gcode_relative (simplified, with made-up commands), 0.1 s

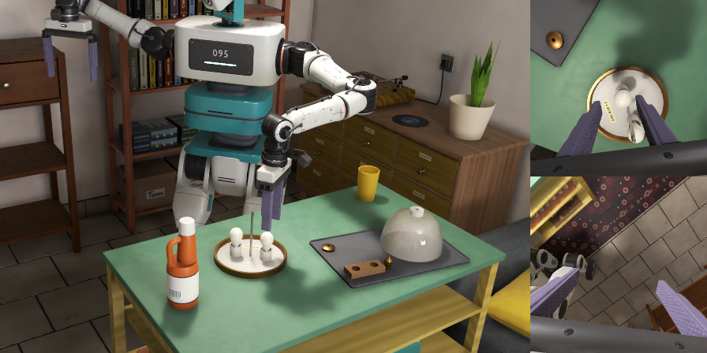R 280 -425 374, 0 0 -100, 0 -100 0, 128. L 526 260 123, 0 0 -100, 99 -16 0, 56. Base. Camera 1951 534 914, -89 -19 -42, -23 97 5

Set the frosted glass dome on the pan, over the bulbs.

T2 G91 G1 X-9.6 Y18.5 Z7.2
